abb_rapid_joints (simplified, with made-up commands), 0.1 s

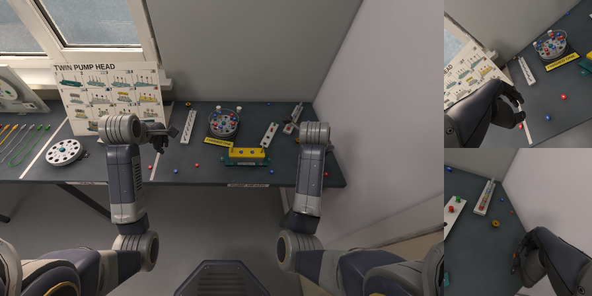R joints -8 24 17 95 -31 -88 36, 516 -323 71, 1 0 -100, 61 -79 1, 1, tips 18 34 106, 19 56 108, 7 44 66, -10 41 59, -21 41 53. L joints 1 24 1 110 1 -97 -2, 502 207 134, -1 0 -100, -100 0 1, 14, tips 15 -32 125, 24 -61 126, 6 -62 126, -10 -40 66, -21 -39 59. Torso joints 581. Base. Head 0 52. Camera 109 0 636, 61 0 -79, 0 -100 0
T_ROB_R: MoveAbsJ [-8.3,23.9,17.2,95.5,-31.3,-88.3,35.8], v10, fine, tool0;
T_ROB_R: g_MoveTo 0.9;
T_ROB_R: Set_thumb [17.6,33.8,106.4];
T_ROB_R: Set_index [18.5,56.1,108.1];
T_ROB_R: Set_middle [6.8,43.5,65.7];
T_ROB_R: Set_ring [-9.5,41.2,59.0];
T_ROB_R: Set_little [-21.3,40.8,53.5];
T_ROB_L: MoveAbsJ [1.1,24.3,1.4,109.7,1.1,-97.2,-2.1], v10, fine, tool0;
T_ROB_L: g_MoveTo 14.0;
T_ROB_L: Set_thumb [14.8,-32.5,124.6];
T_ROB_L: Set_index [23.9,-61.4,125.7];
T_ROB_L: Set_middle [6.4,-61.6,125.5];
T_ROB_L: Set_ring [-9.7,-40.0,65.8];
T_ROB_L: Set_little [-21.4,-39.1,59.4];
Set_torso [581.5];
Set_base [0.0,0.0,0.0];
Set_head [0.1,51.9];

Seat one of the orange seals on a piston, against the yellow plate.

T_ROB_R: MoveAbsJ [-13.3,24.5,14.1,96.8,-32.1,-91.8,37.7], v400, fine, tool0;
T_ROB_R: g_MoveTo 0.0;
T_ROB_R: Set_thumb [17.6,37.0,104.3];
T_ROB_R: Set_index [19.0,51.8,105.8];
T_ROB_R: Set_middle [6.8,43.5,65.6];
T_ROB_R: Set_ring [-9.6,41.4,58.8];
T_ROB_R: Set_little [-20.9,40.8,53.3];
T_ROB_L: g_MoveTo 13.7;
T_ROB_L: Set_thumb [14.9,-32.7,124.7];
T_ROB_L: Set_index [23.9,-61.5,125.7];
T_ROB_L: Set_middle [6.4,-61.5,125.9];
T_ROB_L: Set_ring [-9.7,-40.2,65.5];
T_ROB_L: Set_little [-21.0,-39.2,59.1];
Set_base [-0.1,0.0,0.0];
